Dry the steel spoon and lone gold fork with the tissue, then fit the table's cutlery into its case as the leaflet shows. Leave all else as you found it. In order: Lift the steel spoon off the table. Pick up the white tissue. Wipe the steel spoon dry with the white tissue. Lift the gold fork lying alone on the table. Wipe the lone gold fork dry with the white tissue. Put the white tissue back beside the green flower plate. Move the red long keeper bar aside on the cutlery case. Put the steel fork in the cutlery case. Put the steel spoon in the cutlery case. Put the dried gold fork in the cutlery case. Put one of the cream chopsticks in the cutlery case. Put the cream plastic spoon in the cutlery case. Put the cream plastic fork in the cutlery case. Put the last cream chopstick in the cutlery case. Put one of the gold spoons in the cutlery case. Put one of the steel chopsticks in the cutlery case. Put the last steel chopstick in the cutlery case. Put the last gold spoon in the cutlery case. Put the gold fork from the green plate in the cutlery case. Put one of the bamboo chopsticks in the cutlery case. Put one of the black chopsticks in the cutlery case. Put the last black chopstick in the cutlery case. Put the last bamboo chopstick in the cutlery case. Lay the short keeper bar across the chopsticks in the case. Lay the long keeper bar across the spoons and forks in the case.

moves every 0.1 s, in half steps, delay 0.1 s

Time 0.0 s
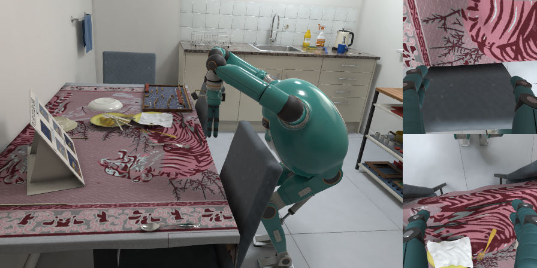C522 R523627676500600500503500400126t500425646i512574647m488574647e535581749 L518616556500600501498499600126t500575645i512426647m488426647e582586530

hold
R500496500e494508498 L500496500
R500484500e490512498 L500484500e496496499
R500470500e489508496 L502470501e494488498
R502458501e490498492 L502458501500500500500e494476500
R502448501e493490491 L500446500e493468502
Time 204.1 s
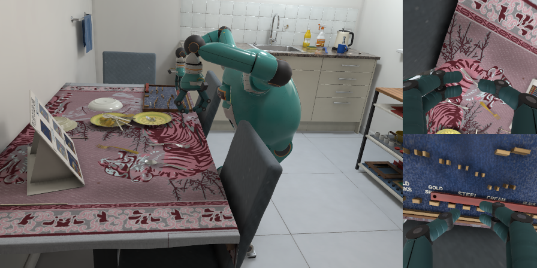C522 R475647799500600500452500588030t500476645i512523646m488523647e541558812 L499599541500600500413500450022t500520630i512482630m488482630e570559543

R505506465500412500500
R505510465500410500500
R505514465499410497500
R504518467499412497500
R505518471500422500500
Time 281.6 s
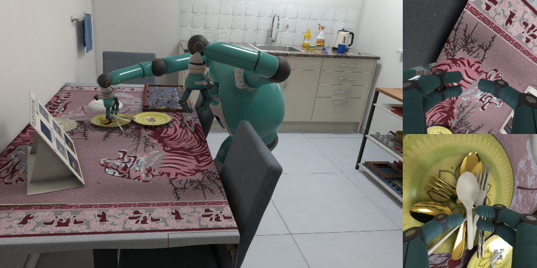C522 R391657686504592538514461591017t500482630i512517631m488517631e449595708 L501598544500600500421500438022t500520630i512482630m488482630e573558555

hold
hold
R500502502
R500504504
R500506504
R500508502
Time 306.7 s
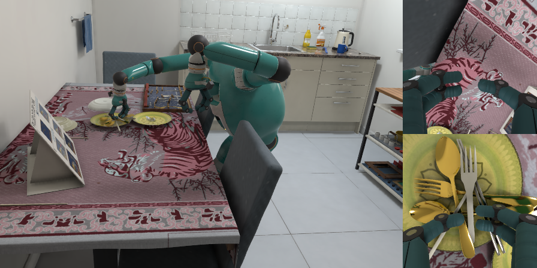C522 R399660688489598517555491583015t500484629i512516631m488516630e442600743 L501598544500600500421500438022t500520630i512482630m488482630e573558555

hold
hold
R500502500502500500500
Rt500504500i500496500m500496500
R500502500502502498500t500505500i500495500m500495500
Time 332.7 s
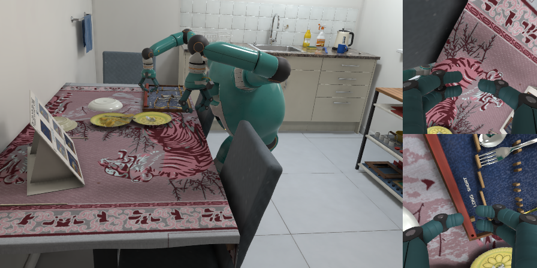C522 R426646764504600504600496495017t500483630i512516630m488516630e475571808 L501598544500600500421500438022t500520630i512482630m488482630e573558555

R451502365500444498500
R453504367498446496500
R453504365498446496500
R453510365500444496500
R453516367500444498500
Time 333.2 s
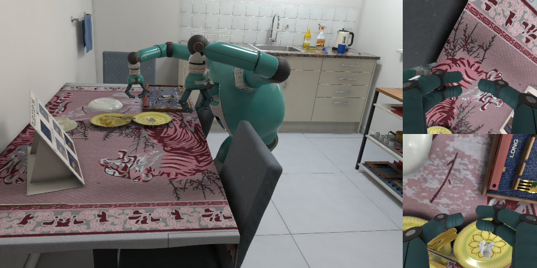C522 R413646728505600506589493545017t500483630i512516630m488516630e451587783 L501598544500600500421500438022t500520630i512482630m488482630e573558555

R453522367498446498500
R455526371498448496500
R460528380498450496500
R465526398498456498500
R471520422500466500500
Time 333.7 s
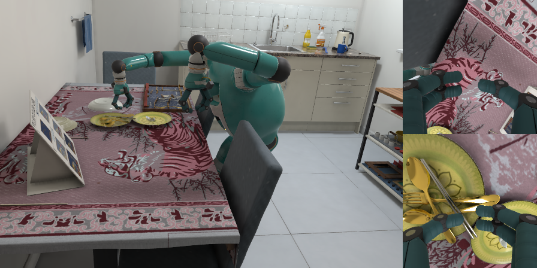C522 R401652694506600508557490582017t500483630i512516630m488516630e441594748 L501598544500600500421500438022t500520630i512482630m488482630e572558555

R480514447500478500500
R488510467498486500500
R493506486
hold
hold
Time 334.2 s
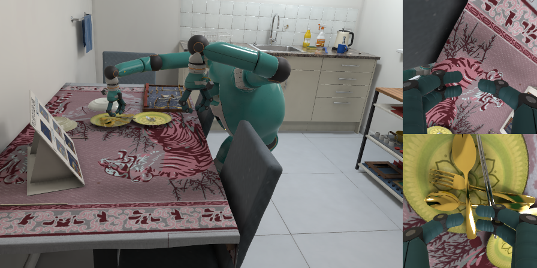C522 R397654684506599508543490590017t500483630i512516630m488516630e441594737 L501598544500600500421500438022t500520630i512482630m488482630e573558555

hold
R510504495504498500500t500497500i500503500m500503500
R519510491508498497500
R523516486510498495500
R523520488510498495500t500499500
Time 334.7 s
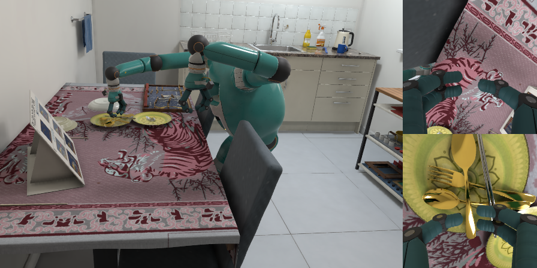C522 R400656683506599512542487590021t500480630i512518630m488518631e441595734 L501598544500600500421500438022t500520630i512482630m488482630e573558555

R516520495
R508518499
R502510502
hold
hold
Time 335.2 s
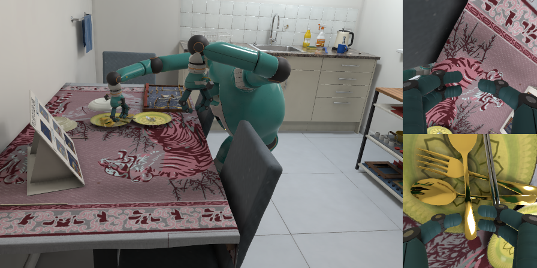C522 R402660682508598515541483589022t500480630i512519630m488519631e442597733 L501598544500600500421500438022t500520630i512482630m488482630e573558555

hold
R500502500
R500504502
R500506502
R500508502
R500508500
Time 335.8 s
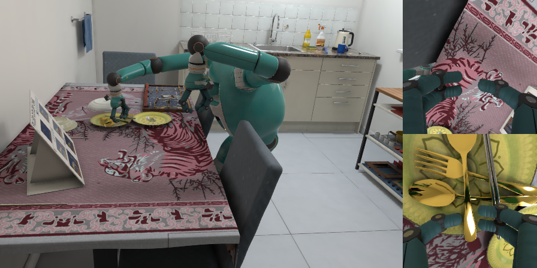C522 R402661682508598515541483589022t500480630i512519630m488519631e442598733 L501598544500600500421500438022t500520630i512482630m488482630e573558555

R500508500
R500506500
hold
R500502500
hold
hold
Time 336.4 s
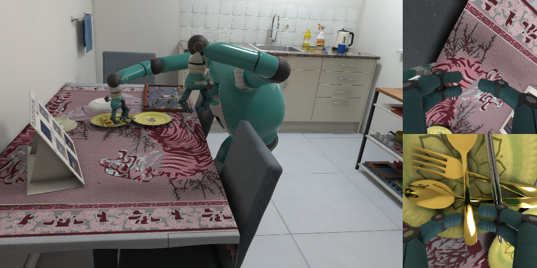C522 R402662682508599515541483589022t500480630i512519630m488519631e442598733 L501598544500600500421500438022t500520630i512482630m488482630e573558555

hold
R502500500500498502500
Rt500505500i500496500m500496500
Rt500506500i500495500m500495500
hold
Rt500504500i500495500m500495500
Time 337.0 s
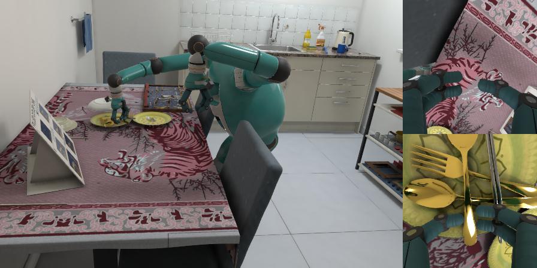C522 R403662682507599516541483590015t500484630i512516630m488516631e442598734 L501598544500600500421500438022t500520630i512482630m488482630e573558555

Rt500503500i500495500m500495500
Rt500498500i500495500m500500499
Ri500495500m500501499
Rt500501499i500499500m500498499
Rt500504498i500499499m500496499
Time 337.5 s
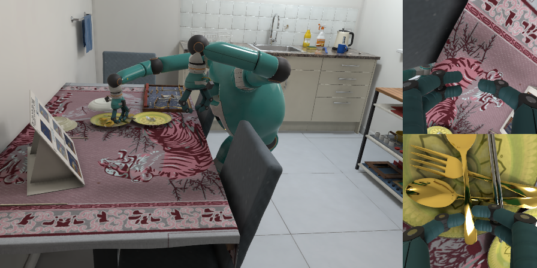C522 R403662682507599516541483590011t500484630i512510631m488514630e442598734 L501598544500600500421500438022t500520630i512482630m488482630e573558555

hold
Rt500504498i500499499m500496499
R500498500i500498499
R498494500
R498486500t500503499
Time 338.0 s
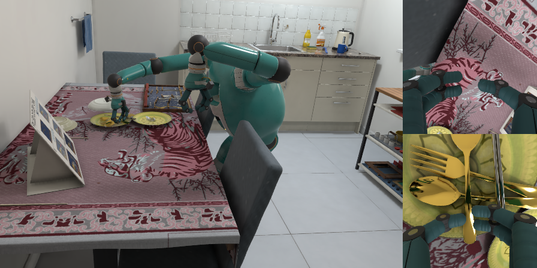C522 R403662682507599516541483590008t500486629i512510631m488512630e442598734 L501598544500600500421500438022t500520630i512482630m488482630e573558555

R500478500m500497499
R500470500
R500462500
R500456498i500497498m500496498
R500456498
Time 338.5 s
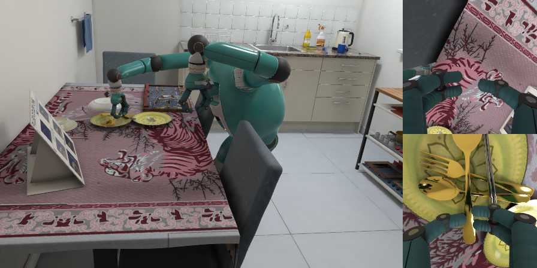C522 R403655682507599515541483590008t500486629i512510631m488512630e441595735 L501598544500600500421500438022t500520630i512482630m488482630e573558555

R500472500
hold
hold
hold
B496502500
B486507500
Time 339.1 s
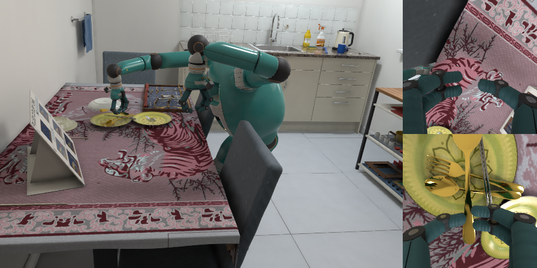C522 R403650682507599516541483590008t500486630i512510630m488511630e441592735 L501598544500600500421500438022t500520630i512482630m488482630e573558555

B475512501
B472514501
B480510501
hold
hold
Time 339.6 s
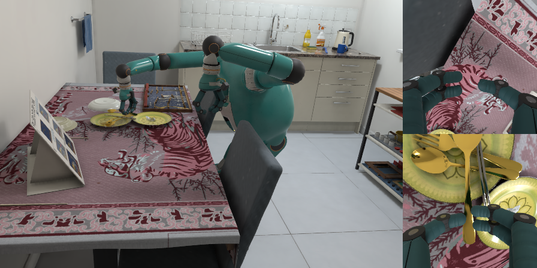C522 R416649680506599516540483590008t500486630i512510630m488511630e453592733 L515598541499600500422500438022t500520630i512482630m488482630e585558553

hold
hold
hold
hold
hold
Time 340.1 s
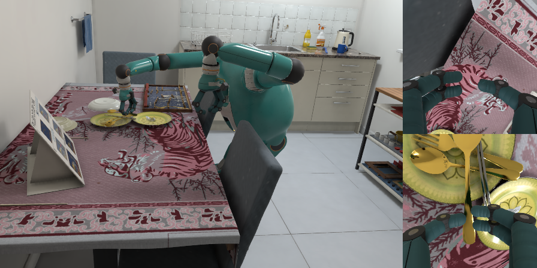C522 R414650680507599516540483590008t500486630i512510630m488511630e452592733 L513598542500600500421500438022t500520630i512482630m488482630e584558554

R511492521498496500500
R525482546496492502500
R541474577494488502500
R553472599492486503500
R560472614490484503500
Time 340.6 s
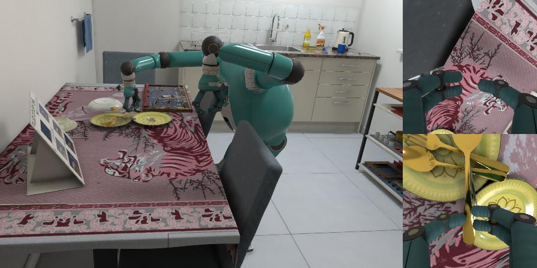C522 R421646692504599513534486593008t500486630i512510630m488511630e453590755 L513598542500600500421500438022t500520630i512482630m488482630e584558554

R566478620490482501500
R568486624490480503500
R568492624492480503500
R568496626492480503500
R568498626492480503500
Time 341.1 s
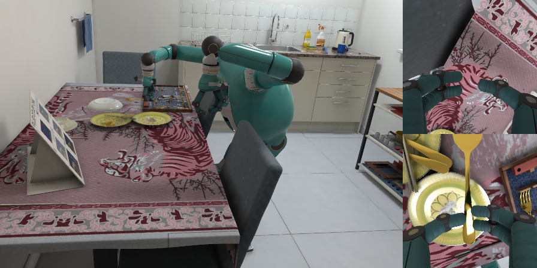C522 R439643724499600505518496598008t500486630i512510630m488511630e471581794 L513598542500600500421500438022t500520630i512482630m488482630e584558554

R569498628492480505500
R569498628492480505500
R568504626492480505500
R566516624492480505500e640388521
R564532620494480504500e616412502
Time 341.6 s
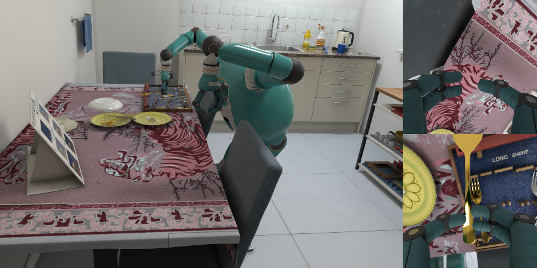C522 R457644757495600496500504600008t500486630i512510630m488511630e507553812 L513598542500600500421500438022t500520630i512482630m488482630e584558554

R562544616494482504500e592436494
R555550603496484504500e560460492
R546548583496486504500
R532536556498490504500
R518524535498494502500
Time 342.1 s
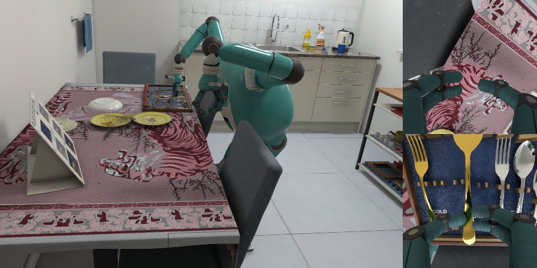C522 R472656783492599490486509599008t500486630i512510630m488511630e522543810 L513598542500600500421500438022t500520630i512482630m488482630e584558554

R509512517
hold
hold
hold
R502512500506498502500
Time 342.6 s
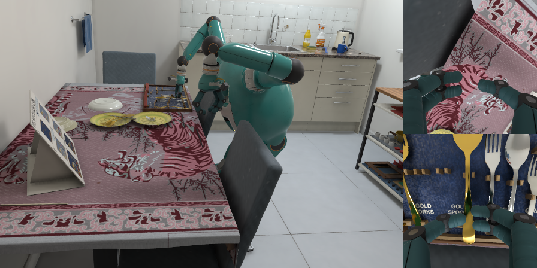C522 R473658786491599489484510598008t500486630i512510630m488511630e522543810 L513598542500600500421500438022t500520630i512482630m488482630e584558554

R502526500510496501500
R502530498
R502526498
R504522500
R504516500
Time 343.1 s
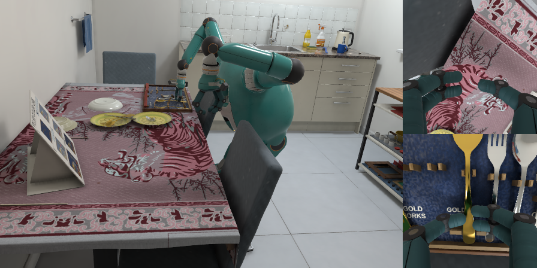C522 R474665786491599493482505598008t500486630i512510630m488511630e517546811 L513598542500600500421500438022t500520630i512482630m488482630e584558554

R502508500
Ri500499500m500498499
Rt500501500m500499500
Rt500499500i500501500m500501500
Rt500498500i500502500m500502500
Rt500496500i500504500m500504500
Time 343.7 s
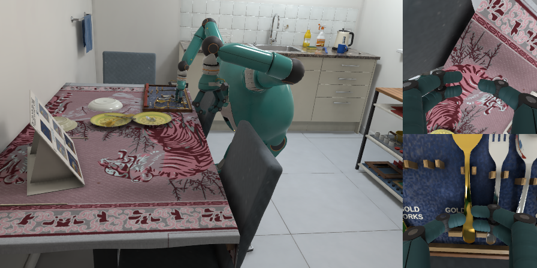C522 R474666786490599493483505598009t500485630i512510630m488511630e516546811 L513598542500600500421500438022t500520630i512482630m488482630e584558554

Rt500495500i500505500m500505500
Rt500495499i500507500m500506500
Rt500497500i500506501
Rt500499500
hold
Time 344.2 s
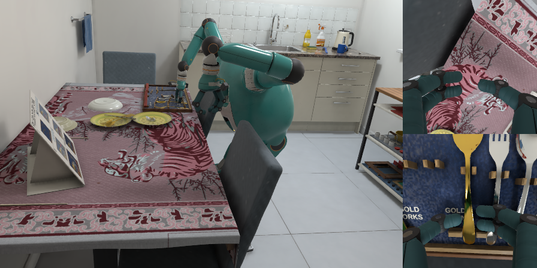C522 R474666786491599493483505598021t500480629i512517630m488518630e516546811 L513598542500600500421500438022t500520630i512482630m488482630e584558554

Rm500501500
R500496500i500501500
R500494500
R500494500
hold
hold
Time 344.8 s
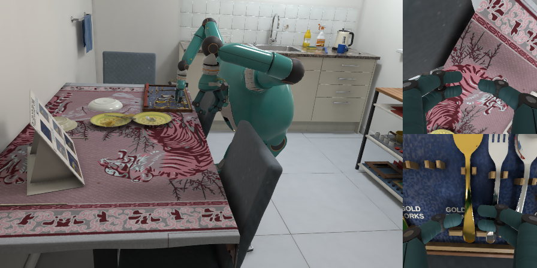C522 R474665786491599493483505598022t500480630i512519631m488519630e517546811 L513598542500600500421500438022t500520630i512482630m488482630e584558554

hold
R498476500
R494450494
R469438462500504500500
R445440425498510498500t500496500i500504500m500504500
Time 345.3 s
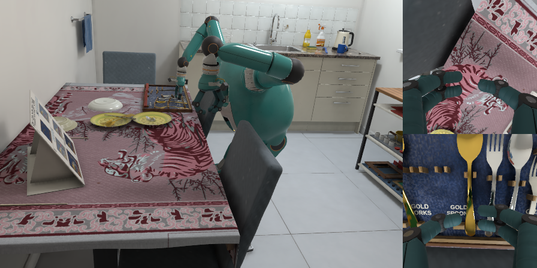C522 R473658785491599493483505598022t500480630i512519631m488519630e520543810 L513598542500600500421500438022t500520630i512482630m488482630e584558554

R425450403496512496500t500488501i500512500m500513500
R421462393494512496500t500484506i500520511m500521511
R419474389494514496500t500482513i500521515m500521515
R418486387494516496500t500486513
R417494389494516496500
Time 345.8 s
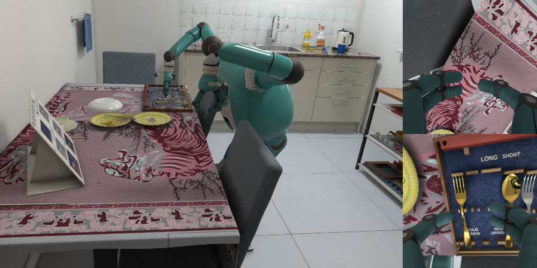C522 R453647758493599491494509599061t500462638i512540642m488540642e507553811 L513598542500600500421500438022t500520630i512482630m488482630e584558554

R416500387494514496500t500496503i500501501e385596461
R419502389496514496500e388588443
R418500387496514496500
R420504389496514496500
R418504387496514496500
